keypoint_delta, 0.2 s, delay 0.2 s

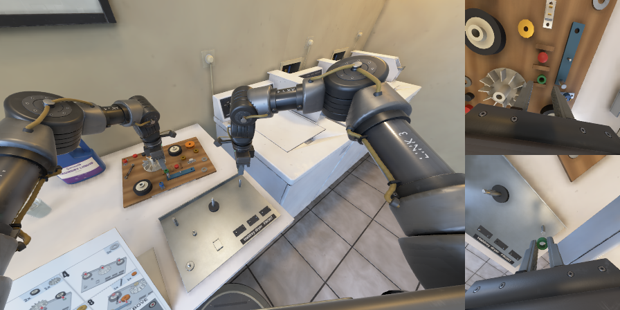R 32 479 414, 0 100 0, -9 0 100, 20. L -326 536 497, 0 100 -1, 43 -1 -90, 37. Base. Camera 608, 0 69 72, 100 0 0

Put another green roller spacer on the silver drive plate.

R500499499500501506501501494 L500510502501500503497499502
